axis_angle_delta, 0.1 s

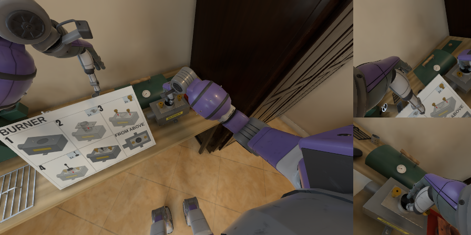R 540 -90 109, 0 0 -100, 97 23 0, 11, tips 15 32 124, 25 58 126, 7 57 125, -10 43 56. L 493 141 333, 0 0 -100, -100 0 0, 96, tips 15 12 123, 21 -106 124, 4 -106 125, -13 -107 122. Base. Head -14 56. Camera 117 -18 580, 54 -14 -83, -25 -97 0

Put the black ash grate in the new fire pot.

right position: 0.0 0.0 0.3; rotation: -0.71 0.20 -0.68 0.3; gripper: 2.0; thumb: 0.0 -0.5 0.0; index: 0.0 0.7 0.0; middle: 0.0 0.8 0.0; ring: 0.0 -0.1 0.2
left position: 0.0 0.0 0.0
base: 0.0 0.0 0.0
